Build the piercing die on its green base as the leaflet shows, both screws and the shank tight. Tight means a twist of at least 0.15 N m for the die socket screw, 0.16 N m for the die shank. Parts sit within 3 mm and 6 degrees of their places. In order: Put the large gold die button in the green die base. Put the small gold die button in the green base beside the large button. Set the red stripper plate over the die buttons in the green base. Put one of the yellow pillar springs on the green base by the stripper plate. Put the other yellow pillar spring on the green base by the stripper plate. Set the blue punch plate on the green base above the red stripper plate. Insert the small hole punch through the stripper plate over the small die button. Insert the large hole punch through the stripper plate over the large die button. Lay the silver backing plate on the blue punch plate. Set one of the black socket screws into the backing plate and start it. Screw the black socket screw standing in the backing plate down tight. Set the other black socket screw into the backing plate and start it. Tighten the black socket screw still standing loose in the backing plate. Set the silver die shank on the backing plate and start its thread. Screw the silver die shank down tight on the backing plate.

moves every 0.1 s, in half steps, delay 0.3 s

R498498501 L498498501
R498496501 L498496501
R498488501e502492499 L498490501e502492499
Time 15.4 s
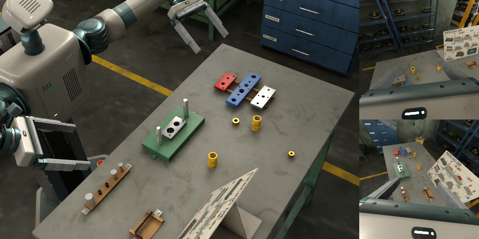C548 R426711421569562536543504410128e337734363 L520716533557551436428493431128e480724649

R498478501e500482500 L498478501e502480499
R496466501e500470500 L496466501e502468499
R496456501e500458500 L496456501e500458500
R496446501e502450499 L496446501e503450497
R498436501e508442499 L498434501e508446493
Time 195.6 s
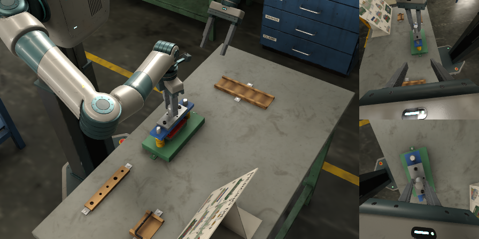C548 R481771508500600500568500426036e440694434 L520747562463577447418500558079e518671675

R496498500500358500500
R497498499500356500500e517456504
R497498499500356500500
R497498499500356500500
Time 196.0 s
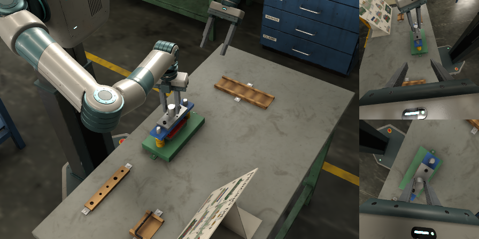C548 R481771508500600500600500497036e442687434 L520747562463577447418500558079e518671675

R497498499500358500500
R496498498500358500500
R497498499500358500500
R496498498500358500500
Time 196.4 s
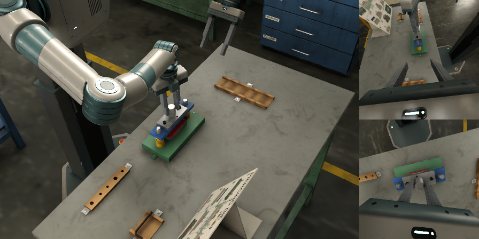C548 R481771508500600500571500571036e445680434 L520747562463577447418500558079e518671675

R497498499500356500500
R497498499500356500500e515464512
R497498499500364500500
R497498499500402500500
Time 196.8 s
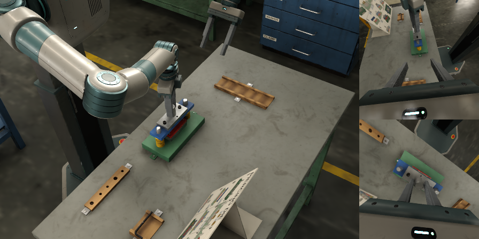C548 R481771507500600500499500600036e446675435 L520747562463577447418500558079e518671675

R497498499500446500500
hold
R497498499500494500482
hold
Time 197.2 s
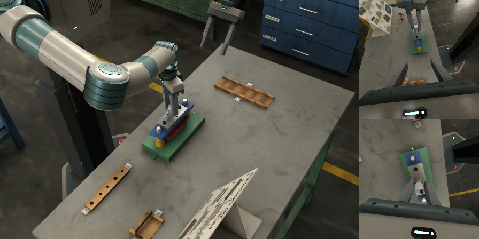C548 R481771507500600500441500581036e448670436 L520747562463577447418500558079e518671675

hold
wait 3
R496498500500546500500
R496498500500590500500
R496498500500626500500
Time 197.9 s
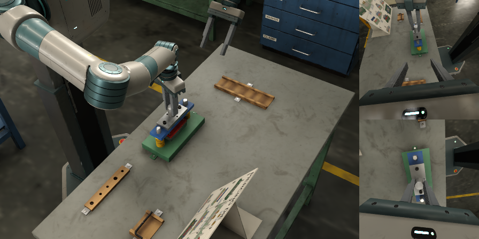C548 R481771507500600500439500579029e448670436 L520747562463577447418500558079e517671675

R497498499500638500500
R497498499500642500500e492528495
R497498499500642500500
R497498499500642500500
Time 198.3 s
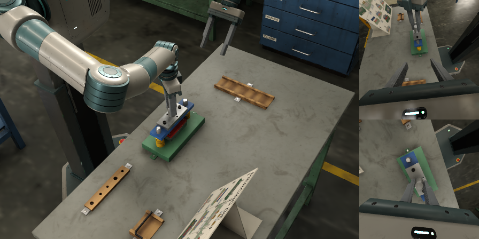C548 R481771507500600500482500598029e446675435 L521747562463577447418500558079e517671675

R497498499500642500500
R496498498500644500500
R496498498500644500500
R496498498500644500500
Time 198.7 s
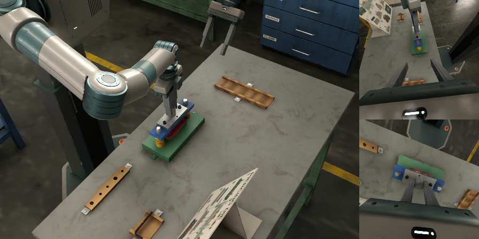C548 R481771508500600500558500581029e445680434 L520747562463577447418500558079e517671675

R496498498500644500500e487538499
R496498498500644500500
R496498498500642500500
R494498499500642500500
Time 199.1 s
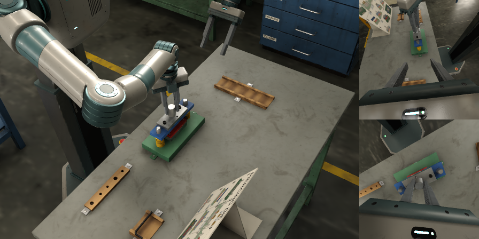C548 R481771508500600500599500514029e443686434 L521747562463577447418500558079e517671675

R494498499500642500500e487540501
R494498499500644500500
R494498499500644500500
R494498499500644500500
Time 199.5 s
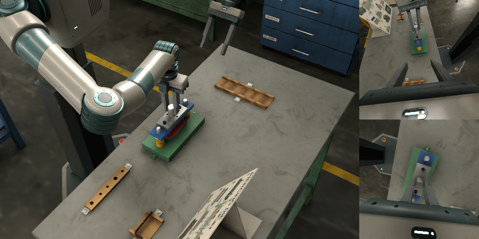C548 R482771508500600500579500439029e440693434 L521747562463577447418500558079e518671675

R494498499500644500500e484542505
R494498499500644500500
R494498499500642500500
R494498499500642500500
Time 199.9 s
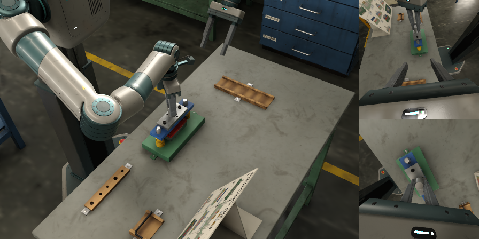C548 R482771508500600500510500401029e438700435 L521747562463577447418500558079e517671675

R494498499500642500500
R496498500500644500500
R496498500500636500500e486546516
R496498500500598500500
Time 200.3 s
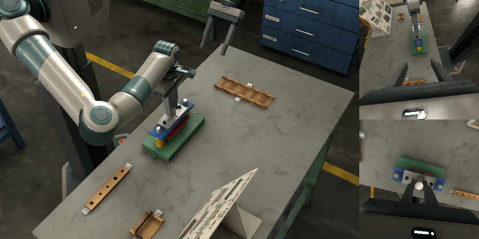C548 R482771507500600500436500424029e435708436 L521747562463577447418500558079e518671675

R496498500500556500510
R496498500500522500507
hold
hold
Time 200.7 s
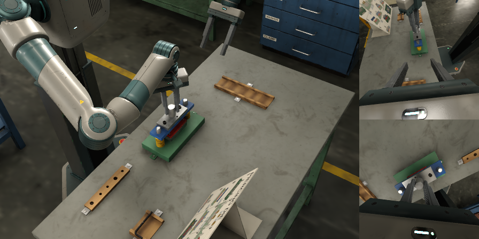C548 R481771507500600500402500482029e433714438 L520747562463577447418500558079e517671675

R497498499500492500500
R497498499500454500500
R497498499500412500500
R497498499500378500500
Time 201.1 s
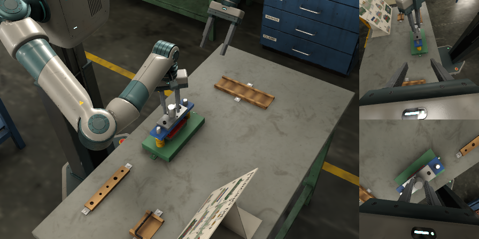C548 R481771507500600500401500487036e433714438 L520747562463577447418500558079e518671675

R497498499500364500500
R497498499502358499500
R497498499502356499500
R497498499502356499500e516448487
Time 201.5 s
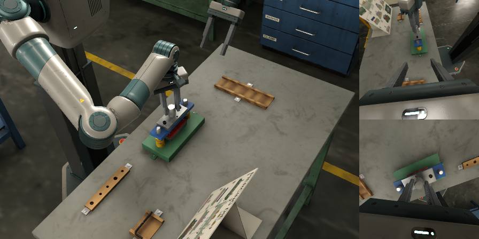C548 R481771508500600500418500443036e435708437 L520747562463577447418500558079e518671675

R497498499500358500500
R497498499500358500500
R497498499500358500500
R497498499500356500500
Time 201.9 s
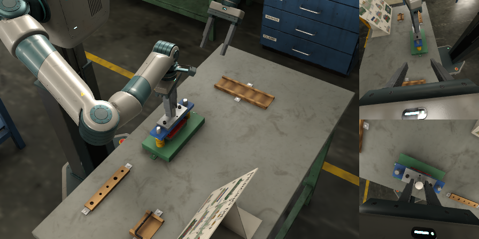C548 R481771508500600500484500401036e438700434 L520747562463577447418500558079e518671675

R496498498500356500500
R497498499500356500500
R496498500501358502500e516454499
R497498499501358502500
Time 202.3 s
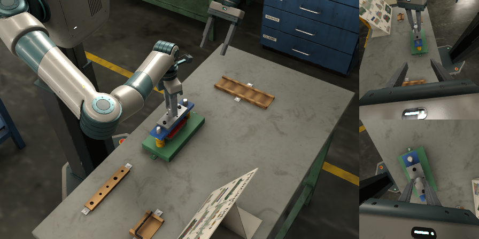C548 R481771508500600500560500420036e440693434 L520747562463577447418500558079e518671675

R497498499501358502500
R497498499500358500500
R497498499500356500500
R496498500500356500500
